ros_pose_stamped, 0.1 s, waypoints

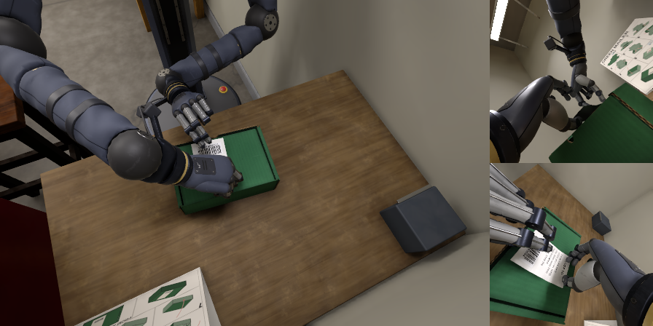R 647 -42 91, 8 2 -100, 15 99 3, 29, tips 15 25 124, 24 69 125, 6 69 125, -10 40 66, -22 39 60. L 552 -39 116, 90 33 -29, -35 14 -93, 44, tips 14 -15 124, 24 -74 125, 7 -74 125, -10 -41 66, -22 -39 59. Base. Camera 829 -73 631, -35 18 -92, 35 94 5
right_pose: {position: {x: 0.6471, y: -0.0425, z: 0.0911}, orientation: {x: 0.074, y: 0.996, z: 0.013, w: 0.038}}
right_gripper: {position: 0.0287}
right_thumb: {thumb_x: 0.0148, thumb_y: 0.0249, thumb_z: 0.1244}
right_index: {index_x: 0.0237, index_y: 0.0685, index_z: 0.1254}
right_middle: {middle_x: 0.0063, middle_y: 0.0687, middle_z: 0.1253}
right_ring: {ring_x: -0.0099, ring_y: 0.0399, ring_z: 0.0657}
right_little: {little_x: -0.0215, little_y: 0.0390, little_z: 0.0599}
left_pose: {position: {x: 0.5521, y: -0.0391, z: 0.1155}, orientation: {x: -0.595, y: 0.541, z: -0.276, w: 0.527}}
left_gripper: {position: 0.0440}
left_thumb: {thumb_x: 0.0144, thumb_y: -0.0152, thumb_z: 0.1243}
left_index: {index_x: 0.0237, index_y: -0.0739, index_z: 0.1253}
left_middle: {middle_x: 0.0069, middle_y: -0.0743, middle_z: 0.1249}
left_ring: {ring_x: -0.0096, ring_y: -0.0406, ring_z: 0.0657}
left_little: {little_x: -0.0217, little_y: -0.0391, little_z: 0.0591}
base: {forward: 0.0000, left: 0.0000, turn_left: 0.000}

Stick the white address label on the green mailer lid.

right_pose: {position: {x: 0.6478, y: -0.0437, z: 0.0813}, orientation: {x: 0.070, y: 0.997, z: 0.015, w: 0.036}}
right_gripper: {position: 0.0316}
right_thumb: {thumb_x: 0.0149, thumb_y: 0.0220, thumb_z: 0.1258}
right_ring: {ring_x: -0.0100, ring_y: 0.0406, ring_z: 0.0665}
right_little: {little_x: -0.0215, little_y: 0.0395, little_z: 0.0597}
left_pose: {position: {x: 0.5534, y: -0.0368, z: 0.1078}, orientation: {x: -0.593, y: 0.542, z: -0.273, w: 0.529}}
left_gripper: {position: 0.0579}
left_thumb: {thumb_x: 0.0130, thumb_y: -0.0025, thumb_z: 0.1234}
left_index: {index_x: 0.0237, index_y: -0.0734, index_z: 0.1256}
left_middle: {middle_x: 0.0068, middle_y: -0.0744, middle_z: 0.1248}
left_ring: {ring_x: -0.0097, ring_y: -0.0406, ring_z: 0.0652}
left_little: {little_x: -0.0212, little_y: -0.0391, little_z: 0.0585}
